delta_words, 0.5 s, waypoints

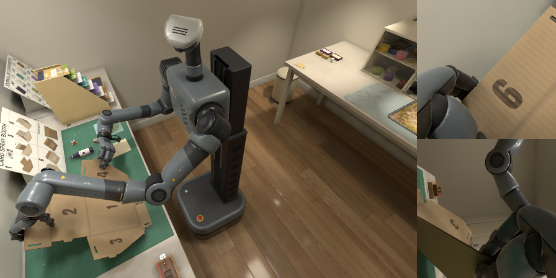R -507 847 586, -24 45 -86, 72 -51 -47, 0, tips 16 35 123, 24 49 124, 6 49 122, -14 42 56. L -607 774 284, 3 100 1, 97 -3 23, 51, tips 17 -13 124, 27 -81 125, 6 -80 124, -16 -81 121. Base. Camera 1786, -2 75 66, 100 2 0

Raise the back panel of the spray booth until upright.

R left 20 down 8 near 17 tipaway 14 cw 11 tipright 12t502529487i498478489m500494497r500500500 L right 13 down 23 near 1 tipnear 1 ccw 4 tipleft 2t500501500i500500500m500499501r500500500 B501500500
